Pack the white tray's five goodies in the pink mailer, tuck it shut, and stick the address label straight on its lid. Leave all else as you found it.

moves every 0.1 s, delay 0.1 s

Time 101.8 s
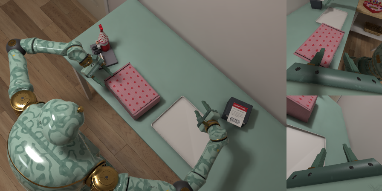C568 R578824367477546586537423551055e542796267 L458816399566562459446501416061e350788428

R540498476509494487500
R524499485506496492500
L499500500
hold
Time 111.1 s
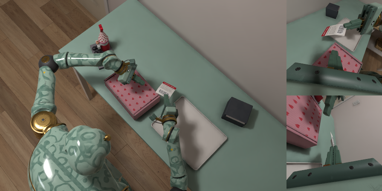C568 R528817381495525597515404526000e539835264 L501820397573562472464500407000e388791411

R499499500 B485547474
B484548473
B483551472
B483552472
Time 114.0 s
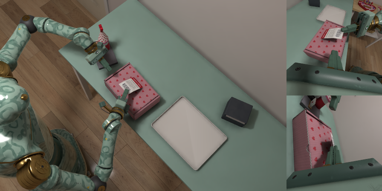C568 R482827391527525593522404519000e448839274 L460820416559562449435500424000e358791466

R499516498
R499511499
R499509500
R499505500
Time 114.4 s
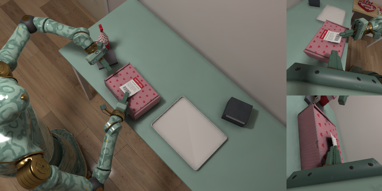C568 R481833390527525593522404519000e446841273 L460820416560562449435500424000e358791466

R499501500500501500512
R500498500
R500498500
R499499499
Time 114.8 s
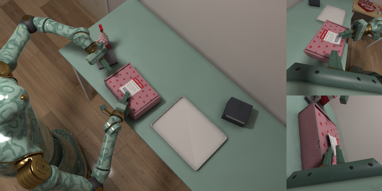C568 R482833391528525593522404519012e445841273 L459820416560562449435500424000e358791466

R499499498
R497498493
R496496487
R495495483
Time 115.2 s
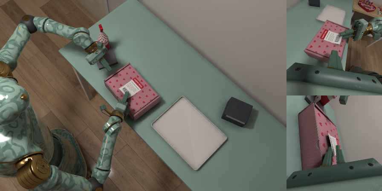C568 R481833389528525593523404519012e445841271 L460820416559562449435500424000e358791466

R496494482 L502499497
R504488477 L515501485
R512482470 L530503472
R517480467 L537505467499500500500
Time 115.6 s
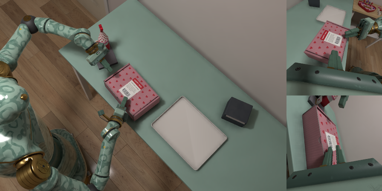C568 R481829379528525593522404519012e446837261 L464820411559562449435500424000e366791463

R518481467501499500540 L538507470
R523483470501500500540 L536515483
R529486473500500500527 L533523497500500499500
R532489476 L520518503
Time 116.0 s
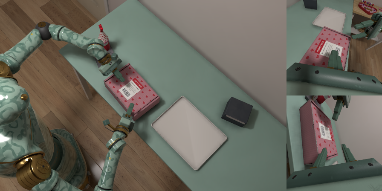C568 R491822366528525593523404519053e450826249 L480825402559561448434499425000e381796455

R530490479 L507506502
R519493487
R506497496
hold
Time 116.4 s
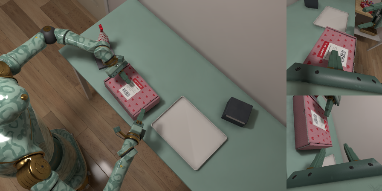C568 R501818359527525593522404519060e452820245 L484829402559561448434499425000e383797454

R499500500
L500501499
L505511492501505499500
L510520485502510498500
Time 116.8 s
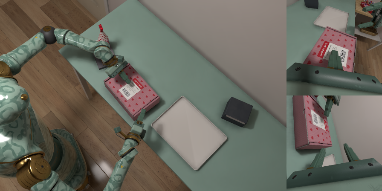C568 R501818359527525593523404519060e452820245 L484829402559561447434500425000e384798452

L509520486501508498500
L504513493
L501506498
L499503500501500500530
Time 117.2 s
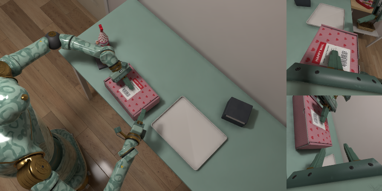C568 R501818359527525593523404519060e452820245 L488836397556560443427502432000e388801449

hold
L500503501500500501500
R500499500
L499503500500500501530
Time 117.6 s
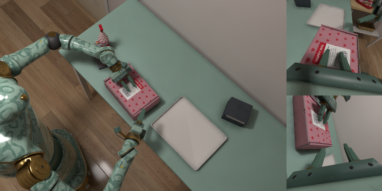C568 R501818359527525593523404519060e452820245 L488836398556560443427502432030e388801449

hold
hold
hold
L499503500501500501526
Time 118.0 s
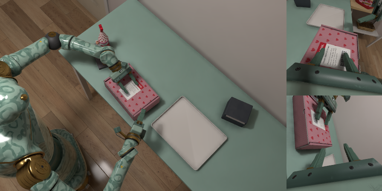C568 R501818359527525593523404519060e452820245 L488836397556560442427502432060e388802449

hold
hold
L500503500500499501500
hold
hold
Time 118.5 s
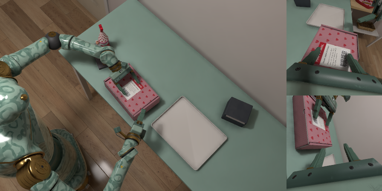C568 R501818359527525593523404519060e452820245 L488836397556560443427502432086e388801449

hold
L493483506
L485464512
L475458517500500500500
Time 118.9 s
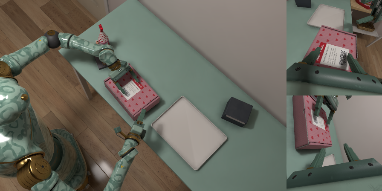C568 R501819359527525593523405519060e452820245 L486832399556561443427502431086e387800450

L467464520
L464468521
L465470520
L478481512
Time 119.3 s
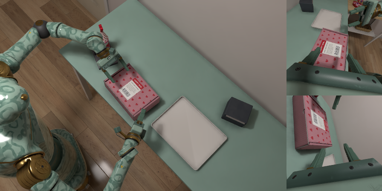C568 R501818359527525593523404519060e452820245 L470815408556561443427502431086e371791461

L491493504
hold
hold
hold
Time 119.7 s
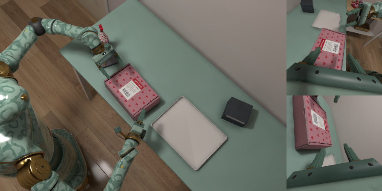C568 R501818359527525593523404519060e452820245 L468814409555561443427502431086e370790462

hold
hold
hold
hold
